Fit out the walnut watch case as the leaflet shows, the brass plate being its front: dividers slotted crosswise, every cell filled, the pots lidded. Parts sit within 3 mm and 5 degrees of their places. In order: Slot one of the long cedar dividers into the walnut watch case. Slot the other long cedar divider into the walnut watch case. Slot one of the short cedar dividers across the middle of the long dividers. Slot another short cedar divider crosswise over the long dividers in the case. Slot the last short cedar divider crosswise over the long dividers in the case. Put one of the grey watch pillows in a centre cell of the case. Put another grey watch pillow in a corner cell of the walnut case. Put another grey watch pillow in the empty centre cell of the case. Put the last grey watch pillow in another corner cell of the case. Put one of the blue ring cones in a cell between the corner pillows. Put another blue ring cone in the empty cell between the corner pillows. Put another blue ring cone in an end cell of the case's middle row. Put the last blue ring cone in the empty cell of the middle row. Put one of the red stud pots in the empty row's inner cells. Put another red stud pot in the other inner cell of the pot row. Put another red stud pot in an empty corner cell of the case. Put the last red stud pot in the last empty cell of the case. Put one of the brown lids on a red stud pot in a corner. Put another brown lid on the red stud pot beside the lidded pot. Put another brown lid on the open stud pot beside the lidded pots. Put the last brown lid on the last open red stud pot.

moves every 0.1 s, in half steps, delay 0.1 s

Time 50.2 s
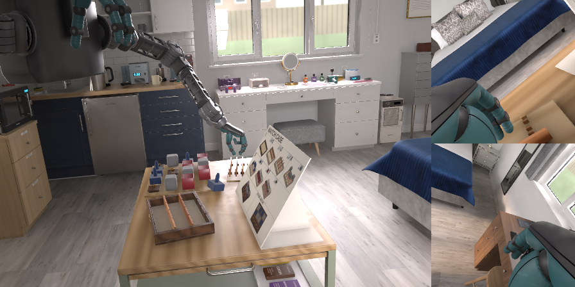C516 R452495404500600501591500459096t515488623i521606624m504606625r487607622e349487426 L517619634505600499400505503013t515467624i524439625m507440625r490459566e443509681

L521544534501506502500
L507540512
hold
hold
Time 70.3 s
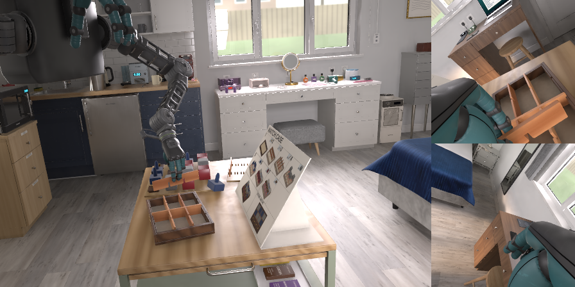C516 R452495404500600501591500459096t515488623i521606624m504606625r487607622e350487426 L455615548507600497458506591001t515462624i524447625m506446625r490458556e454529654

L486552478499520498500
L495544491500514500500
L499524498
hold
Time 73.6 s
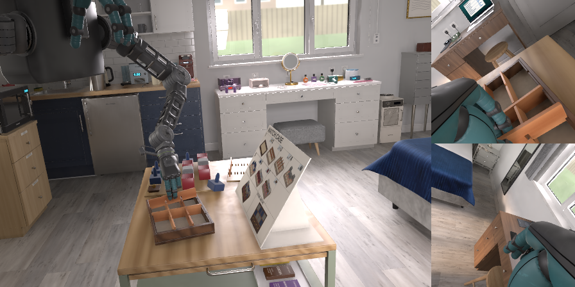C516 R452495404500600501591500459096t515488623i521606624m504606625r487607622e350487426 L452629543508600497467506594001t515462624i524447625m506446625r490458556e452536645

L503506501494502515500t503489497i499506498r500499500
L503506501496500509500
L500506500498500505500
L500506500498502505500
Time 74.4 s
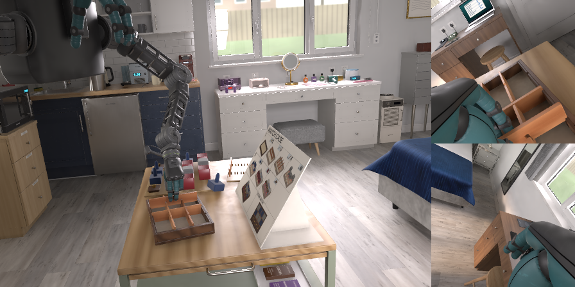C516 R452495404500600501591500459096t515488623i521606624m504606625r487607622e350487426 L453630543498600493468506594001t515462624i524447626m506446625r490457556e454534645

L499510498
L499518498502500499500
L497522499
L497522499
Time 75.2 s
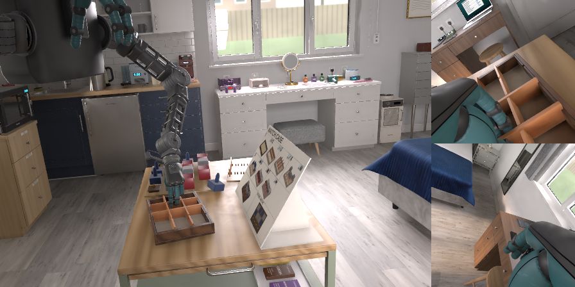C516 R452495404500600501591500459096t515488623i521606624m504606625r487607622e350487426 L453636543499600494468505595001t515462624i524447626m506446625r490457556e452537643

hold
Lt501494498i499503499m500502499
Lt499500500i500501500m500501500
Lt500502500i500498500m500498500
Lt500504500i500496500m500496500
Lt501505500i501492500m500494500r500501502
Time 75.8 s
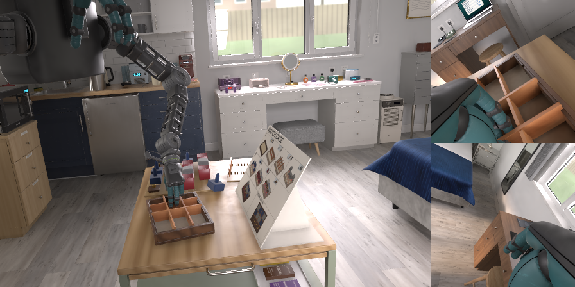C516 R452495404500600501591500459096t515488623i521606624m504606625r487607622e350487426 L453636543499600494468505595004t514464625i524446626m506445625r490457556e452537643

Li500493500m500495500r500501505
Lt500501500i500496500r500501505
Lr500501505
Lt500499500r500501505
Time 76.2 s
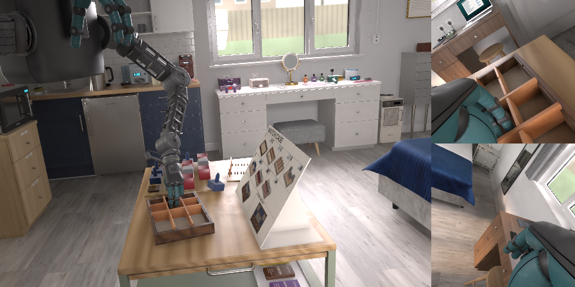C516 R452495404500600501591500459096t515488623i521606624m504606625r487607622e350487426 L453636543499600494468505595014t515468624i524439626m506440625r490458561e452537643

Lr500501504
Lr500501503
L500496500
L501482502
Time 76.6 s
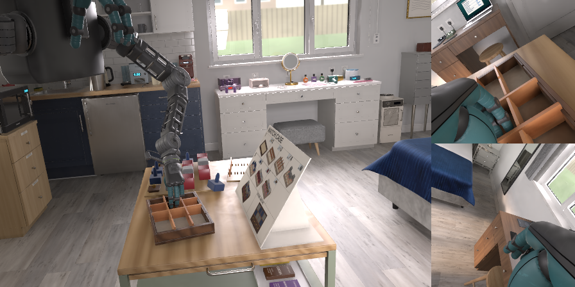C516 R452495404500600501591500459096t515488623i521606624m504606625r487607622e350487426 L453636543499600494468505595013t515467624i524439626m506439625r490459565e452537643

L501458502500498500500
L506432511500490500500e514468531
L515416528502476499500m501500500e507464551
L531426556502466499500
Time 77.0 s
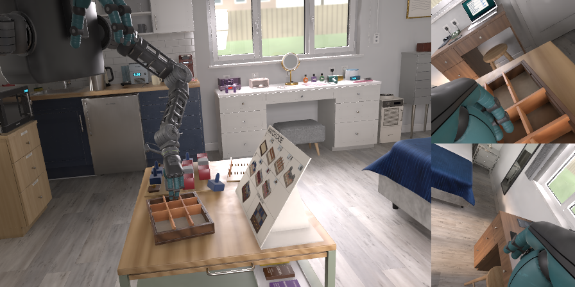C516 R452495404500600501591500459096t515488623i521606624m504606625r487607622e350487426 L454626545499600494464506593013t515467624i524439626m506439625r490459566e454534646

L543456584501464502500
L552486599501466502500
L556498604500468500500
L556502604500470500500e476460565
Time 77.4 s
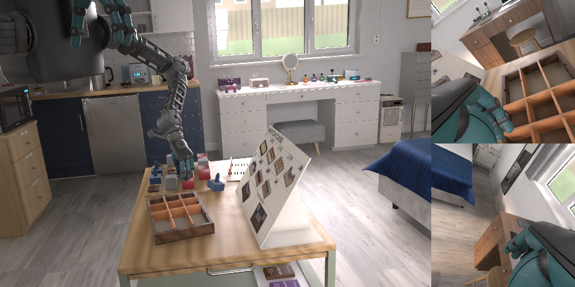C516 R452495404500600501591500459096t515488623i521606624m504606625r487607622e350487426 L463617561501600495442505581013t515467624i524439626m507439625r490459566e451527661

L557502605502470499500
L559502604502470499500
L556502604501468502500
L556502606501468502500
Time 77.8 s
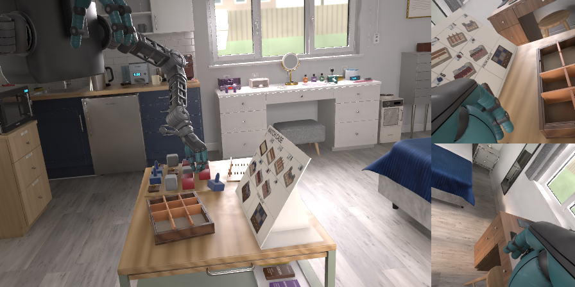C516 R452495404500600501591500459096t515488623i521606624m504606625r487607622e350487426 L475617583502600496427505568013t515467624i524439626m507439625r490459566e446519674

L557502605502470499500
L557504605502470499500
L556502604502470499500e488464525
L556502604500468500500
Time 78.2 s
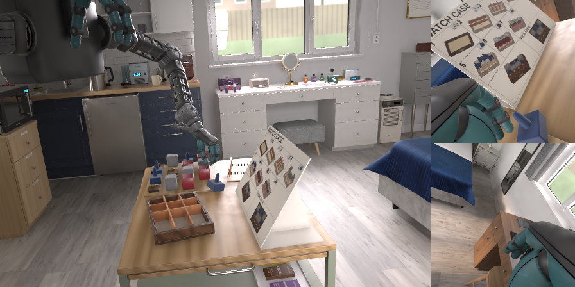C516 R452495404500600501591500459096t515488623i521606624m504606625r487607622e350487426 L486617604503600497414504550013t515467624i524439626m507439625r490459566e441512682

L557502605502468499500
L557502605503470501500
L557502605503470501500
L555508597500470500500
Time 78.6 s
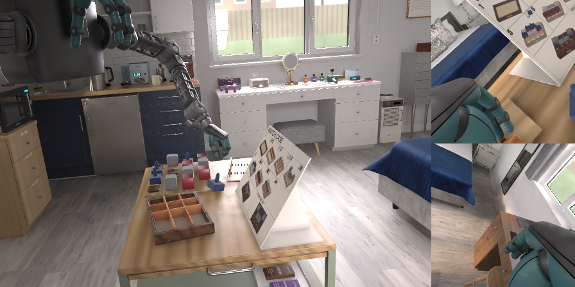C516 R452495404500600501591500459096t515488623i521606624m504606625r487607622e349487426 L498617626504600498405504531013t515467624i524439626m507439625r490459566e439506686

L547522586500470500500
L533534562502472499500
L518544533502478499500
L507538512502486499500
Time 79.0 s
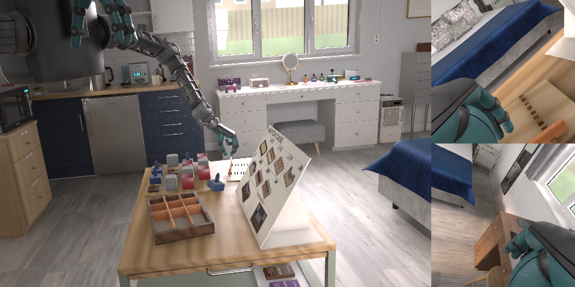C516 R452495404500600501591500459096t515488623i521606624m504606625r487607622e349487426 L506622641504600499401504511013t515467624i524439626m507439625r490459566e438506686

L502522504
hold
hold
hold
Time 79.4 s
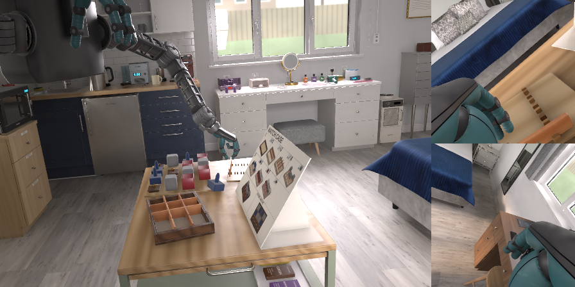C516 R452495404500600501591500459096t515488623i521606624m504606625r487607622e349487426 L507626642505600500400505507013t515467624i524439626m507439625r490459566e439510684

L502512499e508506493
L504524498
L504532495
L501532497
L500530500
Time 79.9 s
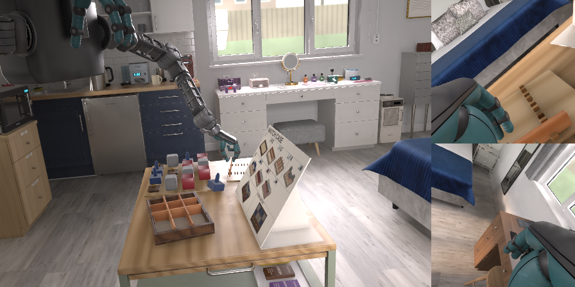C516 R452495404500600501591500459096t515488623i521606624m504606625r487607622e350487426 L508630642505600500400505507013t515467624i524439626m507439625r490459566e440513682

L500526500
L498516501
hold
L500500500
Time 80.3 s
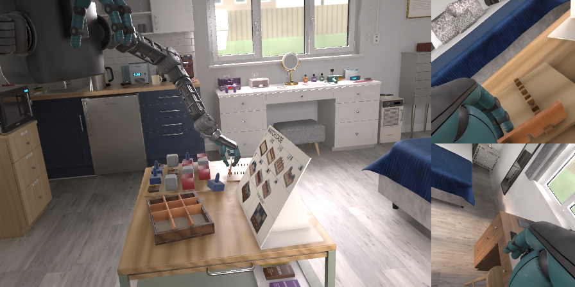C516 R452495404500600501591500459096t515488623i521606624m504606625r487607622e350487426 L507635642505600500400505507013t515467624i524439626m507439625r490459566e440517680

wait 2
Lt500495500i499506500m500505500
hold
Lt500495500i500506500
Lt500495500i500507500m500505500
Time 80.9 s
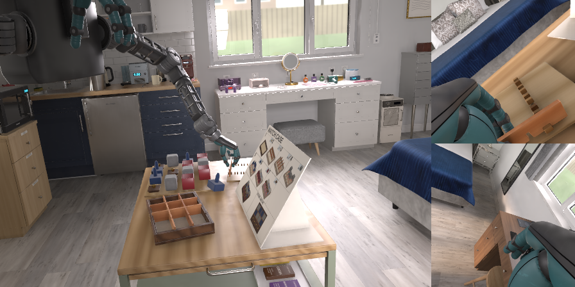C516 R452495404500600501591500459096t515488623i521606624m504606625r487607622e350487426 L507635642505600500400505507006t515464625i524443626m507443625r490459566e440517680

Lt500497500m500505500
Lt500500499i500502499m500503500
Lt501494498i499504498m499501499
Lt501488496i499505498m499502498r500500498
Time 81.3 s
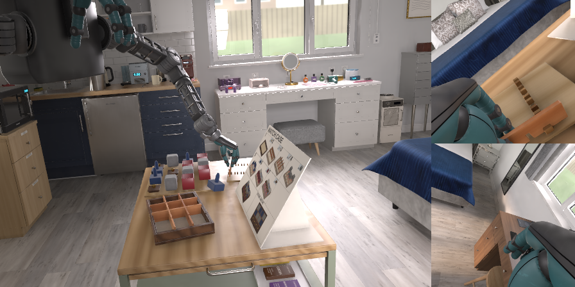C516 R452495404500600501591500459096t515488623i521606624m504606625r487607622e350487426 L507635642505600500400505507002t515464625i524447627m507446626r490459566e440517680

Lt502483495i499504498m499503498r500500497
Lt501484495m500503498
L500486500t501486495i499504498r500500497
L500462500i499504498r500500497
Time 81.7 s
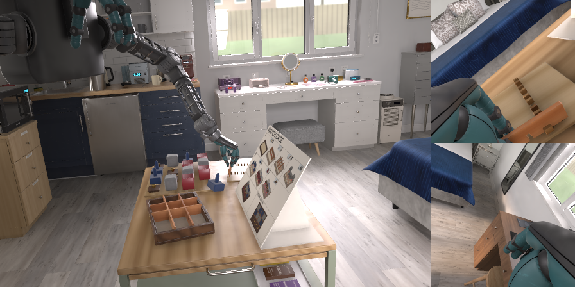C516 R452495404500600501591500459096t515488623i521606624m504606625r487607622e350487426 L507635642505600500400505507000t515463625i524448626m506447625r490459563e440517680

L500432500500504500500i499504498
L498406496500510500500i499504498r500500497
L491404475500516500500
L479424441500524500500
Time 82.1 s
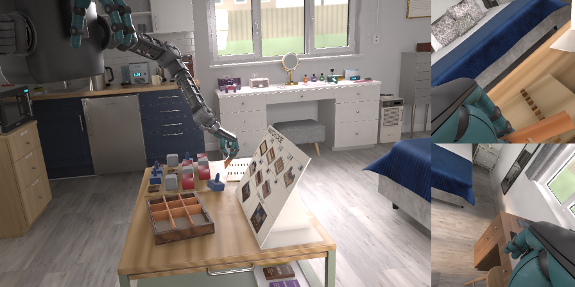C516 R452495404500600501591500459096t515488623i521606624m504606625r487607622e350487426 L507623641505600500401505510000t514463624i524449626m507446625r490459560e439508685

L468456408500530500500t503487496i499502499m499506498r500499498
L462480393500530500500
L462494389501526497500
L461498387501526497500i499502498r500499499e522530474
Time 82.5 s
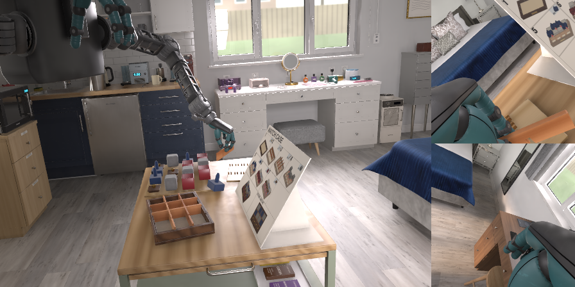C516 R452495404500600501591500459096t515488623i521606624m504606625r487607622e350487426 L502612626505600500404505528000t514463625i524449626m506446625r490459557e439503687

L461500387499526498500
L463498390500526500500
L460500389500526500500
L460498389501526497500
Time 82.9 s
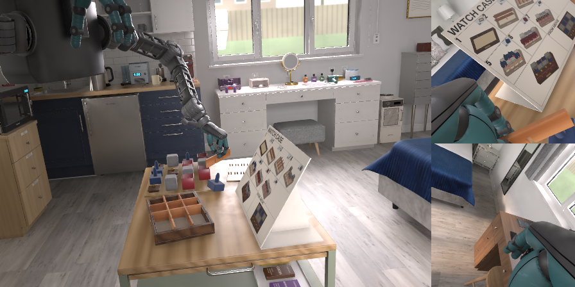C516 R452495404500600501591500459096t515488623i521606624m504606625r487607622e350487426 L494612603506600499411506544000t514463625i523449626m506446625r490458556e443510681

L462498389501526497500
L462498389501526497500
L462498389500526500500t504486496m500505497r500499499e530538443
L460498389500526500500e532534437
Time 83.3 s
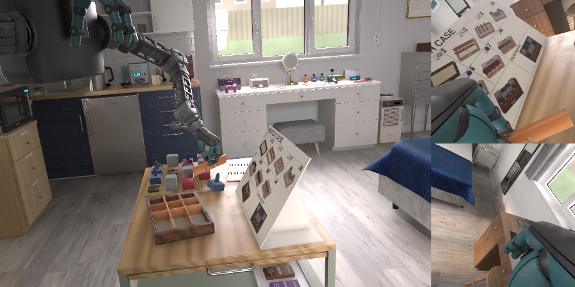C516 R452495404500600501591500459096t515488623i521606624m504606625r487607622e350487426 L486612581507600499420506560000t514463625i523449626m506446625r490458556e448519672

L463496390501526497500e529534432
L460498389501526497500e524536428
L460498389501526497500e524534423
L462498389501526497500e524530419
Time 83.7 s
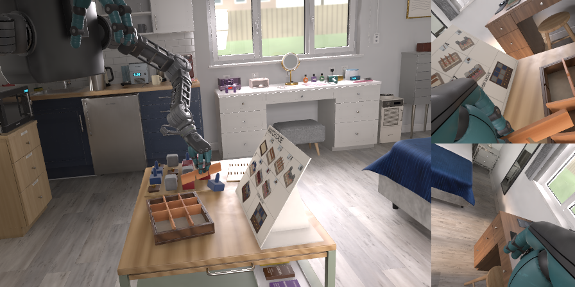C516 R452495404500600501591500459096t515488623i521606624m504606625r487607622e350487426 L478612558507600498432506573000t514463625i523449626m507446625r490457555e453526659

L463498390501526497500e522526415
L461498391500526500500e520520412
L461502391500526500500e516516407
L463504390501526497500e513514402
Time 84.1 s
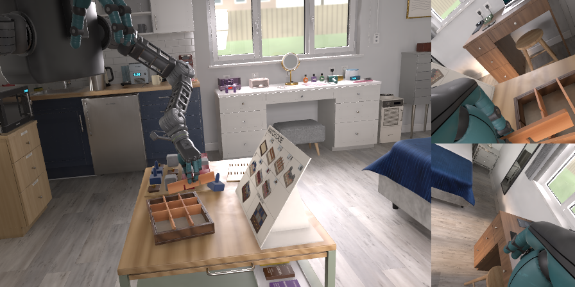C516 R452495404500600501591500459096t515488623i521606624m504606625r487607622e350487426 L470612536508600497447506584000t514463625i523449626m507446625r490457555e458532641

L466518404501526497500
L475536429501524497500
L484550458500520500500
L493552479500516500500
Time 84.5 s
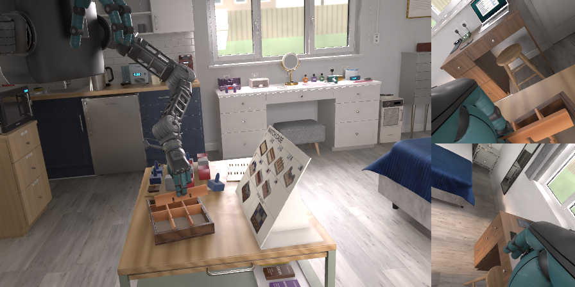C516 R452495404500600501591500459096t515488623i521606624m504606625r487607622e350487426 L464616516508600497462506592000t514463625i523449626m507446625r490457555e459534624

L498540492500512500500
L499520498
hold
hold
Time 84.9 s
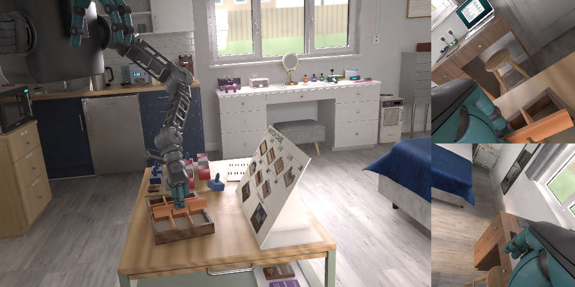C516 R452495404500600501591500459096t515488623i521606624m504606625r487607622e350487426 L463624513508600496471506595000t514463625i523449626m507446625r490457555e457536619

L500502500501490502500t504486495i500501499
L499506498502482504500
L497506495500478504500
L497506495500480504500
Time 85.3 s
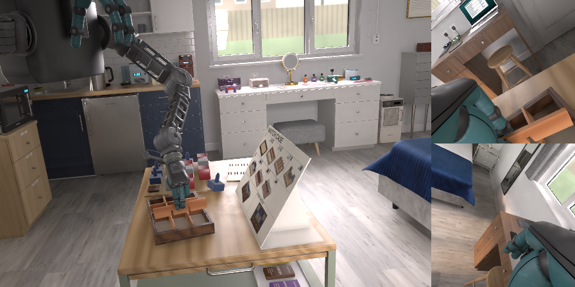C516 R452495404500600501591500459096t515488623i521606624m504606625r487607622e350487426 L462624513507600497465505593000t515463625i523449626m507446625r490457555e456538618

L499504498501486502500
hold
hold
hold
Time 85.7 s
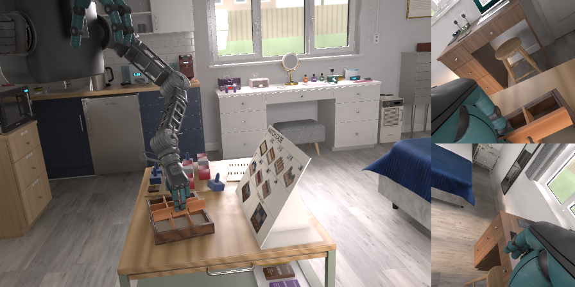C516 R452495404500600501591500459096t515488623i521606624m504606625r487607622e350487426 L462625513505600498456504590000t515463625i524449626m507446625r490457555e453540618

L498504501497504499500
L499508503497506499500
L500512504e504496498
L501510502
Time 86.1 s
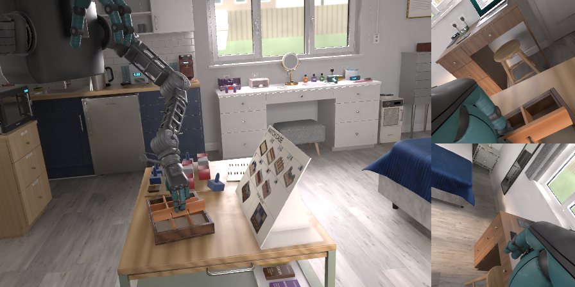C516 R452495404500600501591500459096t515488623i521606624m504606625r487607622e350487426 L462626513506600497458505591000t515463625i524449626m507446625r490457555e453541618

L502510499500502500500
L498510501
L500506500
L500502500
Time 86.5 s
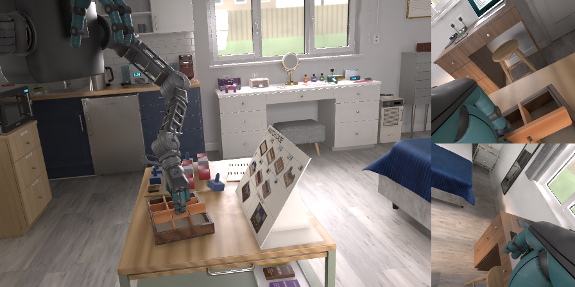C516 R452495404500600501591500459096t515488623i521606624m504606625r487607622e350487426 L462628513506600497459505591000t515463625i524448626m507446625r490457555e453540617

hold
hold
L497502499499500503500
L496502497498500505500
L497504499498500505500
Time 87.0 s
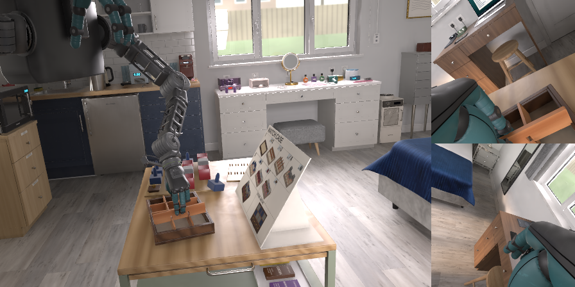C516 R452495404500600501591500459096t515488623i521606624m504606625r487607622e350487426 L462629513505600497459505591000t515463625i524448626m507446625r490457555e453540617

L500506500497500504500
L500508500497500504500
L502506499498502505500
hold
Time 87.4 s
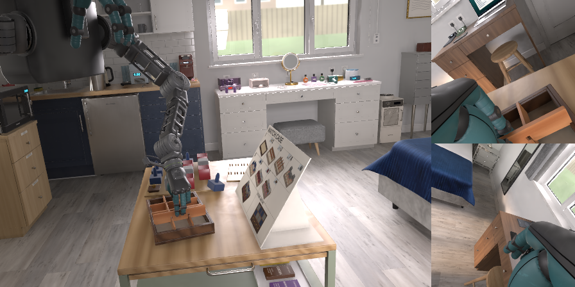C516 R452495404500600501591500459096t515488623i521606624m504606625r487607622e350487426 L462630513502600495459505591000t515463625i524448626m507446625r490457555e453540617

hold
hold
L500504500497500499500
L500510500496500500500
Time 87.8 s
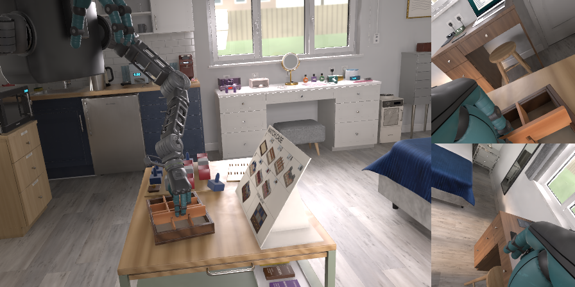C516 R452495404500600501591500459096t515488623i521606624m504606625r487607622e350487426 L462630513500600495459505591000t515463625i524448626m507446625r490457555e454540617

L501518502
L500522500
L499522498
L499518498
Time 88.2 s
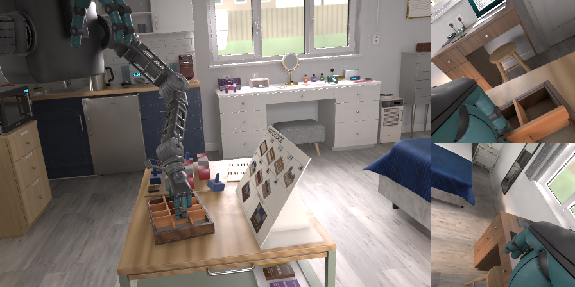C516 R452495404500600501591500459096t515488623i521606624m504606625r487607622e350487426 L462634513500600493459506591000t515463625i524448626m507446625r490457555e452541617

L499510498
hold
hold
Lt502493498i500501500m499503499
Lt499500500i500499500m500501500
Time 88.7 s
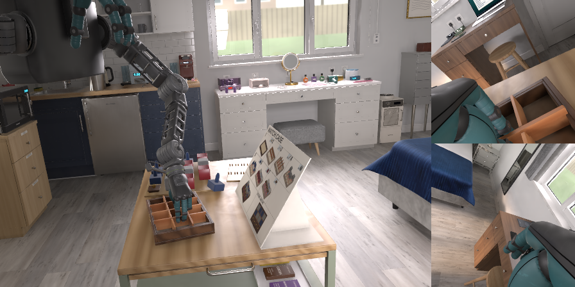C516 R452495404500600501591500459096t515488623i521606624m504606625r487607622e350487426 L462636513500600493459506591000t515463625i524448626m507446625r490457555e451542616

Lt500502500i500498501m500498500
Lt500504500i500493502m501496500
Lt501506499i500493499m500492499r500501502
Li500489499m500495500r500501505
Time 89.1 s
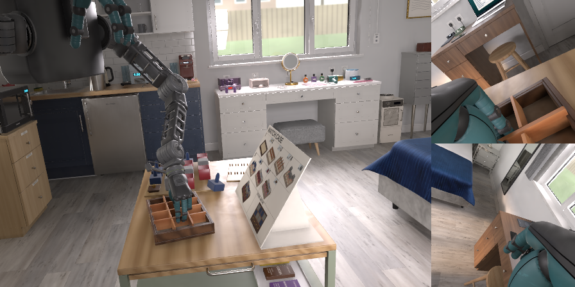C516 R452495404500600501591500459096t515488623i521606624m504606625r487607622e350487426 L462635513500600493459506591005t514466625i523447626m507445625r490457555e451542616

Lt501501500i500493499r500501505
Lt500498500i500496500r500501505
Lr500501505
Lr500501505
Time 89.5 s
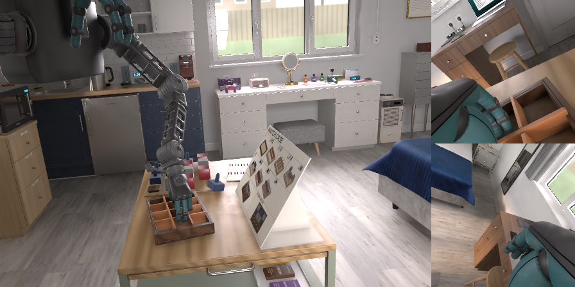C516 R452495404500600501591500459096t515488623i521606624m504606625r487607622e350487426 L462635513500600493459506591015t515469624i523438626m507439625r490458561e451542616

Lr500501504
L500498500
L500488500
L501474502
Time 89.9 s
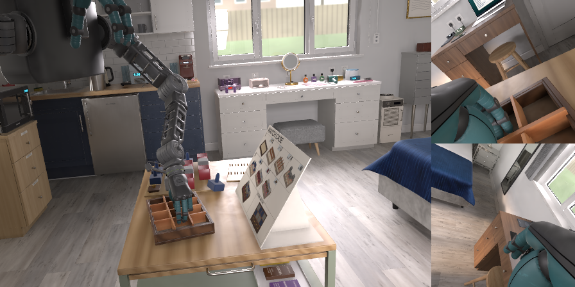C516 R452495404500600501591500459096t515488623i521606624m504606625r487607622e350487426 L462635513500600493459506591013t515467624i523439626m507439625r490459566e451542616

L501466502
L501464502
L500472500
hold
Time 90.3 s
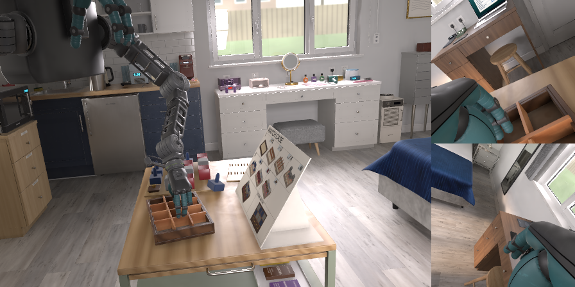C516 R452495404500600501591500459096t515488623i521606624m504606625r487607622e350487426 L462629513500600493459507591013t515467624i523439626m507439625r490460566e453540618

hold
hold
hold
L498472508500492500500t500506500i500494499m500493500
